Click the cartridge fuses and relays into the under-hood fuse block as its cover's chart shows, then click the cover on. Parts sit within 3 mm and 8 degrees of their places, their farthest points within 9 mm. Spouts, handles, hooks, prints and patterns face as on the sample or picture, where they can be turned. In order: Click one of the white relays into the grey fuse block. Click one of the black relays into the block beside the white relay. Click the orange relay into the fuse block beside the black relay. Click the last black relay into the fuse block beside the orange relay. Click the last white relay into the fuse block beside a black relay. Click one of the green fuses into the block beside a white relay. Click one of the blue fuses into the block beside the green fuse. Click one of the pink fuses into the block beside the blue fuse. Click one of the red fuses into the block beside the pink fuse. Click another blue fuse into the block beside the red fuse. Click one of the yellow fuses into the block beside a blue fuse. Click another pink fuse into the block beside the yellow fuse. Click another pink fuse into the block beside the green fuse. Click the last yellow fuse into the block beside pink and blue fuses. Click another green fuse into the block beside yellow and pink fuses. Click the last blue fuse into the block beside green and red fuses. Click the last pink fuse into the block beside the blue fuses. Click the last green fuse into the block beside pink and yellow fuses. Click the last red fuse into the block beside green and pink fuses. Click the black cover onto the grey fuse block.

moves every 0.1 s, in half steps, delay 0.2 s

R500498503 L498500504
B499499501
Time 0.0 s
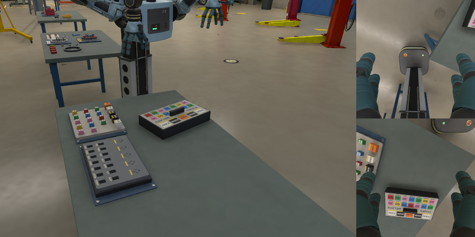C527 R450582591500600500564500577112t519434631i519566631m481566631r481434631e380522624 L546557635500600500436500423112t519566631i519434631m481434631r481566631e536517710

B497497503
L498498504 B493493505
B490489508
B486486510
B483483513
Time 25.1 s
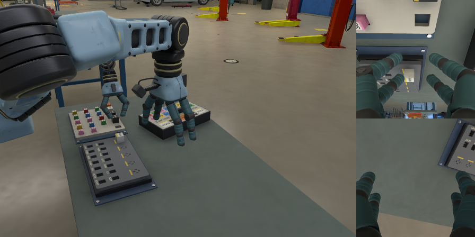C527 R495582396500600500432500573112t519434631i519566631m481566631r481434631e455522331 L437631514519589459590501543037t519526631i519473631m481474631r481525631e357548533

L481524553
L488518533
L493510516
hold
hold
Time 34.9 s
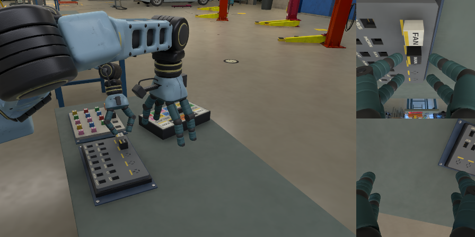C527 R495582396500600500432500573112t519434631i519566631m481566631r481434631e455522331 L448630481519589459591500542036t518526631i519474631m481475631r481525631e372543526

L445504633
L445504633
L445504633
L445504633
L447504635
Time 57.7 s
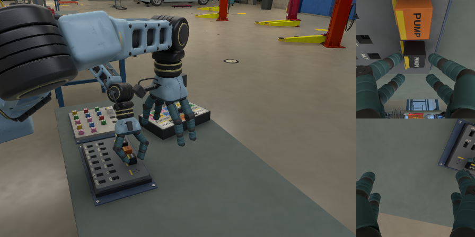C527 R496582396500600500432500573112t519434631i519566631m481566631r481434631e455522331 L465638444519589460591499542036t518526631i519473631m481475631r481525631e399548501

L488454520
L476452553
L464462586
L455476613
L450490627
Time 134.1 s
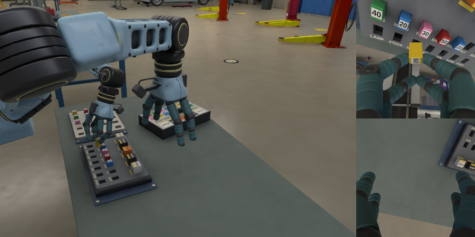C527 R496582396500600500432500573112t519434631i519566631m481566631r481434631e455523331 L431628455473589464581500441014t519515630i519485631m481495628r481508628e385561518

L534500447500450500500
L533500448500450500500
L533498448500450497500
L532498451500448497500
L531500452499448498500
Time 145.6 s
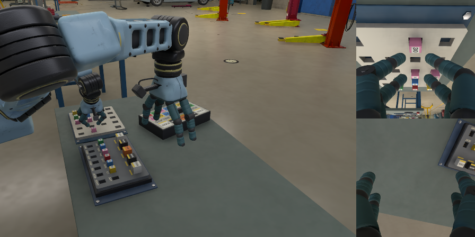C527 R496582396500600500432500573112t519434631i519566631m481566631r481434631e455523331 L412638511480589540410500457026t518521631i519478631m481479631r481521631e369552529

L497508500
L497516500
L496524501
L496524501
L497522500
L497516500
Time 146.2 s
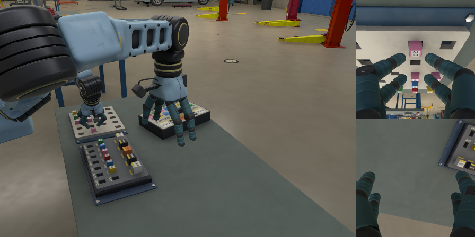C527 R496582396500600500432500573112t519434631i519566631m481566631r481434631e455523331 L412642511480589540410499457026t518521631i519478631m481479631r481521631e370554529

L497510500
hold
L497502500
hold
hold
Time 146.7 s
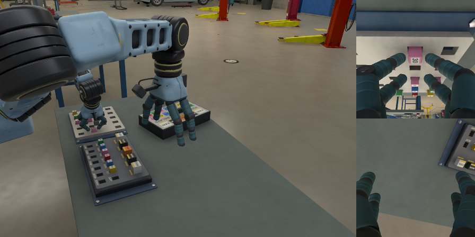C527 R496582396500600500432500573112t519434631i519566631m481566631r481434631e455523331 L412644511480589540410500457026t518521631i519478631m481479631r481521631e370555528

hold
Lt500496500i500504500m500504500r500495499
Lr500495499
Li500504500m500504500r500495500
Lt500496500i500504500m500504500r500496500
Lt500499500i500502500m500502500r500499500
Lt500497500i500505499m500505499r500496499
Lt500495498i500510497m500509497r500491497
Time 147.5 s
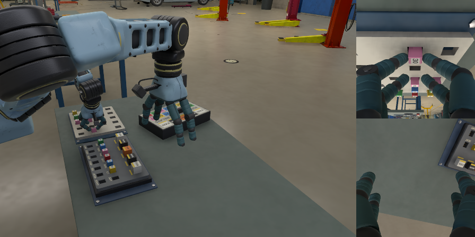C527 R496582396500600500432500573112t519434631i519566631m481566631r481434631e455523331 L412644511480589540410500457017t518516631i519483631m481484631r481516631e370555528

Lt500492497i500513495m500512495r500488495
L498488501m500509496r500491496
L498468501t500492497i500513495m500506497r500493497
L499452498502492499500m500504499r500496499
L496446495502478499500
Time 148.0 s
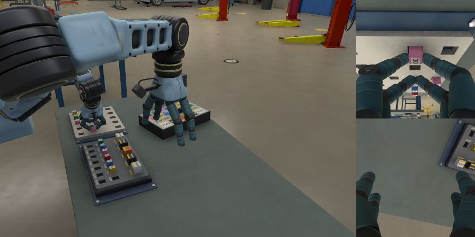C527 R496582396500600500432500573112t519434631i519566631m481566631r481434631e455523331 L412642511480589540410500457014t518515630i519485630m481493627r481506627e370554529

L498446488500464500500
L502450480500456500500
L509456470500452500500
L512464460500450500500
L515474452500450500500
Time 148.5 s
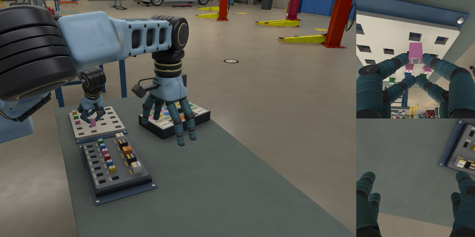C527 R495582396500600500432500573112t519434631i519566631m481566631r481434631e455523331 L412632508472589535422500438014t518515630i519485630m481493628r481506628e370551528

L519482447500450500500
L520488445500450500500
L519494444500450500500
L519496444500450500500
L521498443500450500500
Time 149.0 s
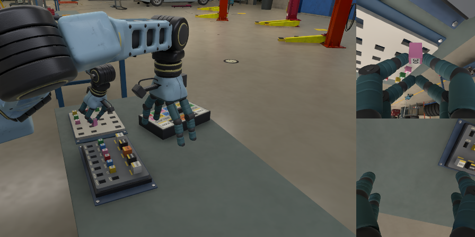C527 R496582396500600500432500573112t519434631i519566631m481566631r481434631e455523331 L416628497461589524448500414014t518515630i519485630m481493628r481506628e377552524

L521500443499450498500
L521500443499450498500
L521500443499450498500
L521500443500450500500
L523500443500450500500e525510477
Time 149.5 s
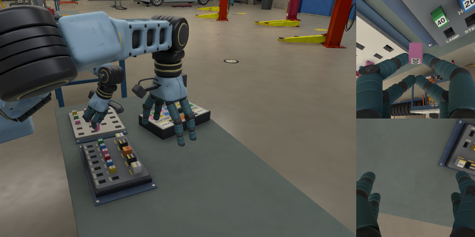C527 R496582396500600500432500573112t519434631i519566631m481566631r481434631e455523331 L421628486456589509481500402014t518515630i519485630m481493628r481506628e383556520

L523500443499450498500
L523498443499450498500
L523498443499450498500
L523498443500450500500
L522500441500450500500
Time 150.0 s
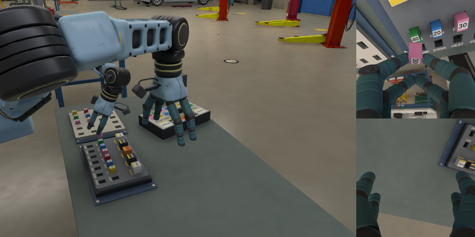C527 R496582396500600500432500573112t519434631i519566631m481566631r481434631e455523331 L426628474456589493516500401014t518515630i519485630m481493628r481506628e388558516

L523500443499450498500
L523500443499450498500
L525498444499450498500
L523498443499450498500
L523498443500450500500
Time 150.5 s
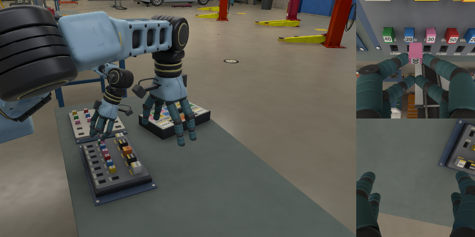C527 R496582396500600500432500573112t519434631i519566631m481566631r481434631e455523331 L432628462461589478549500413014t518515630i519485630m481493628r481506628e390560513

L525500444500448500500
L526500443500448500500
L526498443499450498500
L526498443499450498500
L526498446499450498500
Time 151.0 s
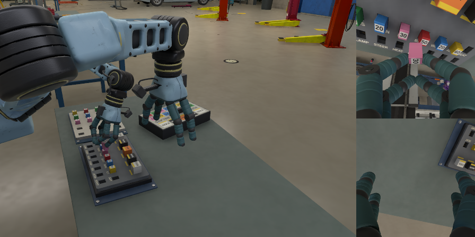C527 R496582396500600500432500573112t519434631i519566631m481566631r481434631e455523331 L437628451469589467574501433014t518515630i519485630m481493628r481506628e392562511

L526498446499450498500
L526498446499450498500
L526498446499450498500e513490484
L526500446499450498500
L526500449500450500500
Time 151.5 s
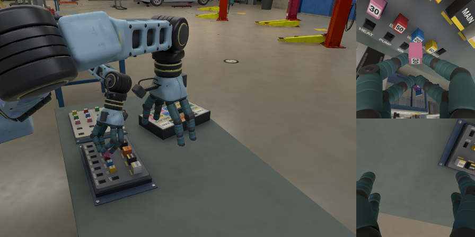C527 R496582396500600500432500573112t519434631i519566631m481566631r481434631e455523331 L444628438485589458594500466014t518515630i519485630m481493628r481506628e394562508

L524502453500448500500
L521502455500448500500
L520504461499450498500
L520506464499450498500
L517510466499450498500
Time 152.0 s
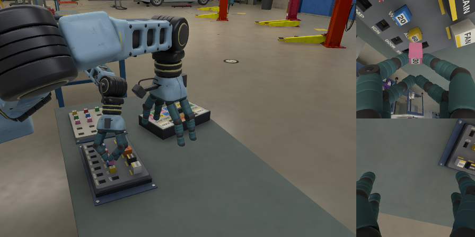C527 R496582396500600500432500573112t519434631i519566631m481566631r481434631e455522331 L450629429500590455600500501014t518515630i519485630m481493628r481506628e397559505

L514514473499450498500
L511516478500450500500
L507522487500456500500
L504526492500466500500
L500524497
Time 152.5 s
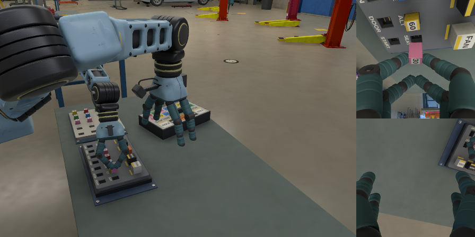C527 R496582396500600500432500573112t519434631i519566631m481566631r481434631e455522331 L454632423515589458594500535014t518515630i519485630m481493628r481506628e399555501

L499516498499490498500
hold
L497502500
hold
hold
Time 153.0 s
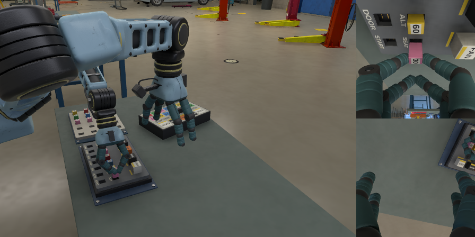C527 R496582396500600500432500573112t519434631i519566631m481566631r481434631e455522331 L454635423520589459590500543014t518515630i519485630m481493628r481506628e400555500

L497502503
L497506503
L497508503
L497510500
L497510500
L497510500
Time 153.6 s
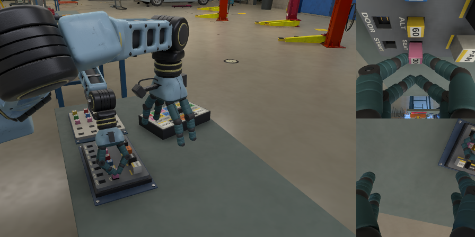C527 R496582396500600500432500573112t519434631i519566631m481566631r481434631e455522331 L454637423520589459590500543014t518515630i519485630m481493628r481506628e400556500

hold
hold
hold
L498504501t500489496i500517493m500508496r500492496
L500508500t500479490i500532482m500522486r500478486
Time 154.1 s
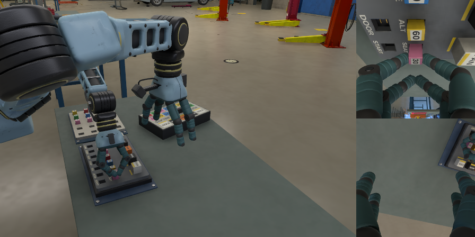C527 R495582396500600500432500573112t519434631i519566631m481566631r481434631e455522331 L454638423520589459590500543014t518515630i519485630m481493628r481506628e400557500

L500514500t500469481i500544466m500534471r500466471
L500520500t500469480i500545463m500535470r500465469
L500526500i500546463
L500528500t501470482r500466470
L501526502
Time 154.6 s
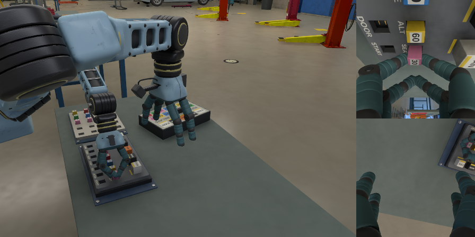C527 R495582396500600500432500573112t519434631i519566631m481566631r481434631e455522331 L455639423520589459590500543011t518512629i519485630m481495627r481504627e400558500

hold
L500508503
L498498504
hold
L498498504
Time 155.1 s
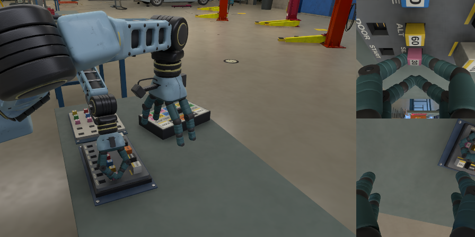C527 R495582396500600500432500573112t519434631i519566631m481566631r481434631e455523331 L455640423519589459590500543011t518512629i519485630m481495627r481504627e400559499

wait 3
Lt500476487i500538475m500528479r500472479
L497498503t500491496i500515494m500510494r500490494
Lt500501500i500499500m500499500r500501500
L496496501t500503500i500497500m500497500r500503500
L496480501t500505500i500496500m500496500r500504500
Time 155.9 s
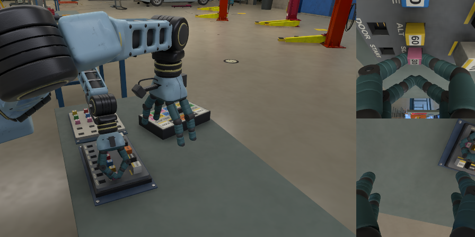C527 R496582396500600500432500573112t519434631i519566631m481566631r481434631e455523331 L455640423519589459590500543013t519513629i519484631m481494627r481505627e400558500

L492462506500500500500
L483450527t500502500
L470448552t500501501m500492502r500508502
L458460582t500502501i500499500m500491503r500510503
L449476605t500503501m500490503r500510503
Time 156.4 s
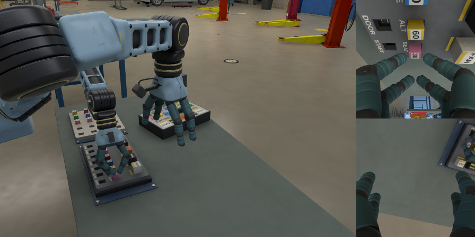C527 R496582396500600500432500573112t519434631i519566631m481566631r481434631e455522331 L453634425520589459590500543022t519518629i519480631m481490627r481509627e397554504

L443492617r500507502
L440500623t500502501
L438504624m500497501
L437504623e401494572
L438506624r500501501
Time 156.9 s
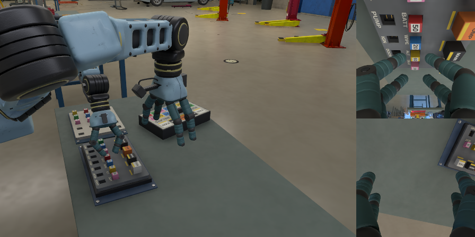C527 R495582396500600500432500573112t519434631i519566631m481566631r481434631e455523331 L443631447520589459590500543026t519521631i519479631m481480630r481520630e381550521

L438506624
L438506624
L436506625
L435506624
L438506624
